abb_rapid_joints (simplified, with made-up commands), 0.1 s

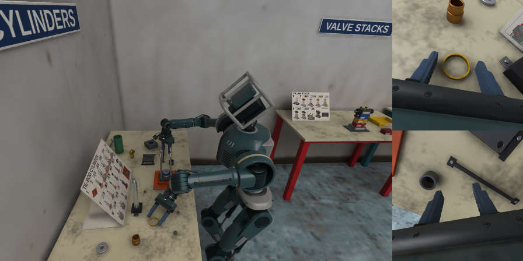R joints 38 61 -36 100 -112 99 -18, 438 -381 82, 0 0 -100, 70 -71 0, 52. L joints 87 4 -135 94 49 -95 -28, 487 149 18, 59 61 -53, 72 -70 -1, 68. Torso joints 394. Base. Camera 395 924 967, -11 -87 -48, -99 9 5
T_ROB_R: MoveAbsJ [38.1,61.0,-36.5,99.8,-111.5,98.6,-18.5], v10, fine, tool0;
T_ROB_R: g_MoveTo 52.2;
T_ROB_L: MoveAbsJ [87.2,3.8,-134.7,93.6,49.4,-95.3,-28.1], v10, fine, tool0;
T_ROB_L: g_MoveTo 67.7;
Set_torso [393.9];
Set_base [0.0,0.0,0.0];

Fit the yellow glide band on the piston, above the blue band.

T_ROB_L: MoveAbsJ [87.4,4.2,-134.5,93.9,49.5,-95.0,-28.2], v20, fine, tool0;
T_ROB_L: g_MoveTo 64.7;
